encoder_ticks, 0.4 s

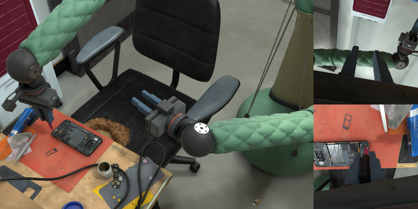R joints 88 41 -110 41 105 -75 167, 994 -628 89, 0 0 -100, 20 -98 0, 15. L joints 50 -7 -45 59 113 -60 -79, 842 -376 180, -20 -98 0, 98 -20 0, 28. Torso joints 633. Camera 1323 -9 817, -56 -37 -74, -54 84 -1
3050,2517,800,2518,3242,1200,3945,15,2613,1972,1538,2723,3339,1368,1153,28,633

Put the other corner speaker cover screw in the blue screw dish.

3040,2514,814,2510,3233,1197,3617,0,2613,1971,1538,2720,3340,1367,1152,28,633
